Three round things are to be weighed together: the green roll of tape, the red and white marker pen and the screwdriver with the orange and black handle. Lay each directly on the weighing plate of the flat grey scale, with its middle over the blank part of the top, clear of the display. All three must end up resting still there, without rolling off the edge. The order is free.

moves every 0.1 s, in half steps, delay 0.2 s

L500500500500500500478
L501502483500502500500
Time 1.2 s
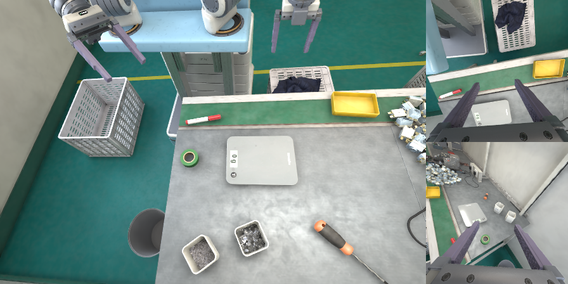C562 R441580338558551436437478425080e403506439 L542616381500600500599500485080e498506416

L503508459501506502500
L507512433505518504500
L508516419509530504500
L507516417512540505500
L506516420514544504500
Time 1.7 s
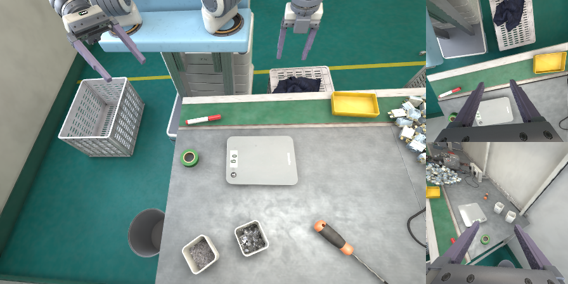C562 R441580338558551436437478425080e403506439 L543617373498600502598502479058e502507412

L507516421514546504500
L510516422514546501500
L510516422514546501500
L509516425515546498500
L509516425514546496500
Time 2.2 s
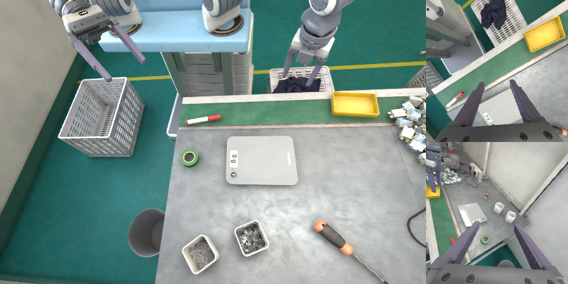C562 R441580338558551436437478425080e403506439 L545621355499599514585508448058e512511395

L511516424512546493500
L512516423511546491500
L512516423511546491500
L512516423510546489500
L511518421509546488500
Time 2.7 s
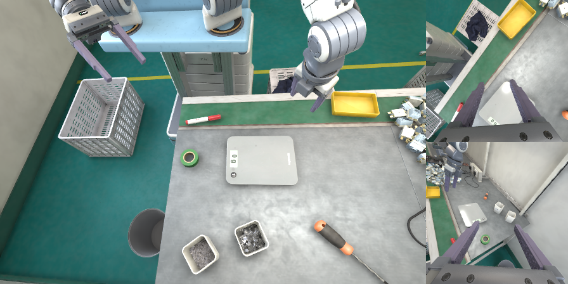C562 R441580338558551436437478425080e403506439 L547624338510597523562512423058e515519379

L511518421508546486500
L513518420507546484500
L513518420505546485500
L513518420502546485500
L513518420500546484500
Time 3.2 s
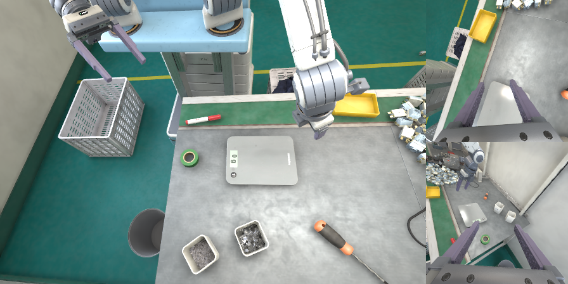C562 R441580338558551436437478425080e403506439 L550628321528593524533514407058e513528365

L512518418497546483500
L512518418497546483500
L512520418495546484500
L510520419494546485500
L510522419494546485500
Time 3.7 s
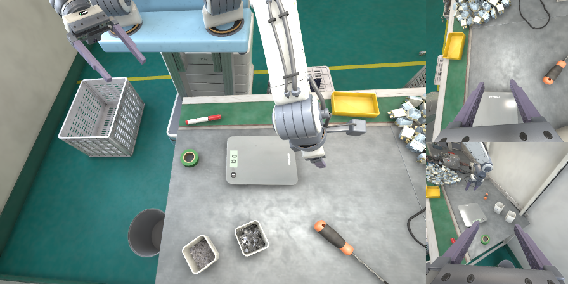C562 R441580338558551436437478425080e403506439 L553632303545589511500512401058e510536357

L510522419491546485500
L509524418489546486500
L508524419487546489500
L506526420487546489500
L510526422485546490500
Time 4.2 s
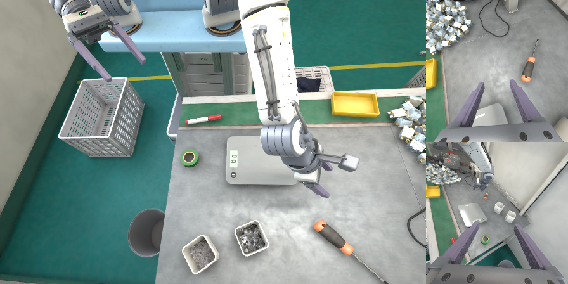C562 R441580338558551436437478425080e403506439 L555637285555583488467509406058e509542352

L508528423483546491500
L509534420484542493500
L508544416486538496500
L509548425489528497500
L510544443
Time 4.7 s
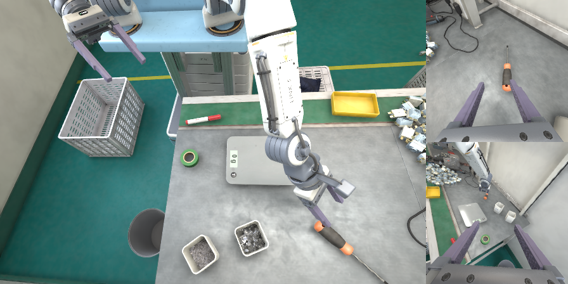C562 R441580338558551436437478425080e403506439 L557644267551577461437502422058e511548348

L509530464497506499500
L506516483
L503506494
hold
hold
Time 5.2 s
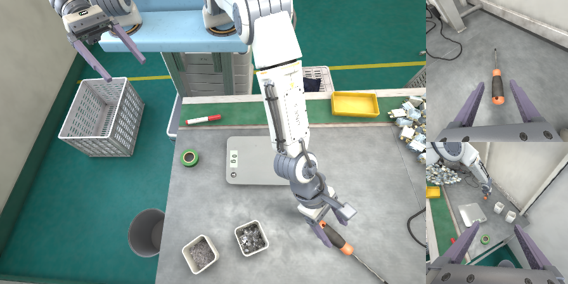C562 R441580338558551436437478425080e403506439 L559652257548575454430500429058e514560343

L500502500
L505516497498502501500
L509536492
L514552489
L512556486499500498500
L512548488
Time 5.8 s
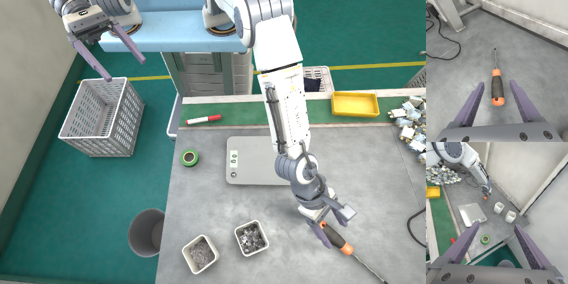C562 R441580338558551436437478425080e403506439 L560654256547575453429500429058e515562343

L508538490
L504522495
hold
hold
hold
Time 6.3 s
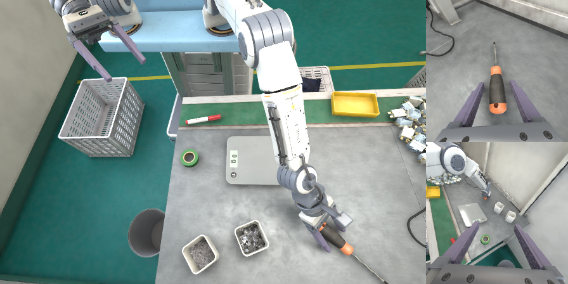C562 R441580338558551436437478425080e403506439 L562664254548574453429500429058e516572340

L500500500500500500460
L500498500500500500460
L500498500500500500460
L500500500500500500490
L500500500500500500490
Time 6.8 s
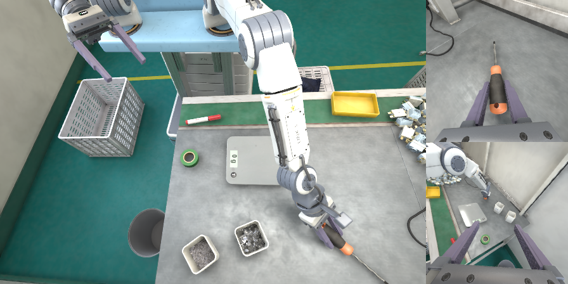C562 R441580338558551436437478425080e403506439 L562665254548574453430500429033e516573340

L500500500500500500490
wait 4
L499476503
L493452509
L479430531500494500500
L462430557500488500500
L447438580500482500500
L439448594500478500500
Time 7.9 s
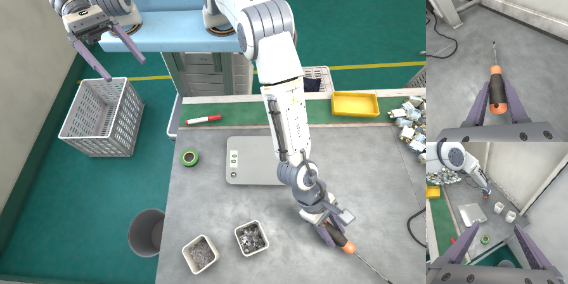C562 R441580338558551436437478425080e403506439 L561658256548574453430500429033e515566342

L435462601501476502500
L432470605503476501500
L433478607503476501500
L431484608502476499500
L431490608500474500500
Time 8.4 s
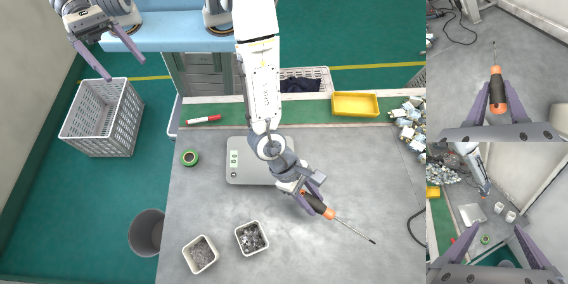C562 R441580338558551436437478425080e403506439 L548647275554574461442499419033e506545349

L430494609500474500500
L430500609502474499500
L430506609502474499500
L431512608502474499500
L430520606501476502500
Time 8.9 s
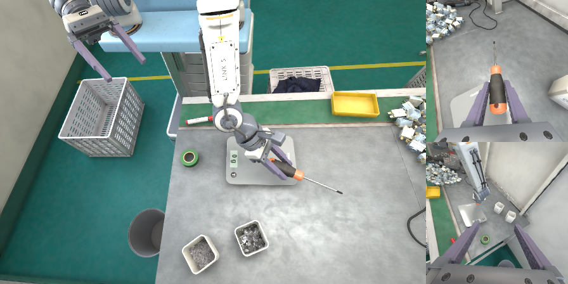C562 R441580338558551436437478425080e403506439 L534645297560574470456499410033e494535356

L437530598501478502500
L444538586500482500500
L459542564
L473538541
L486524520
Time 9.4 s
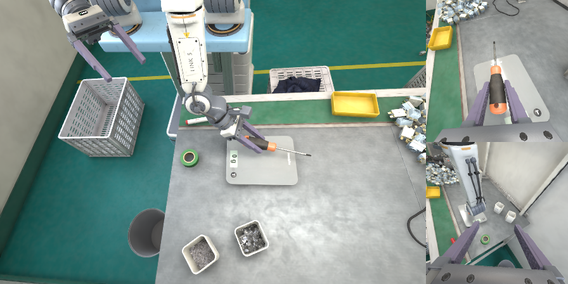C562 R441580338558551436437478425080e403506439 L518649321564575482474499403033e482533358

L495512508
hold
hold
hold
L500508500
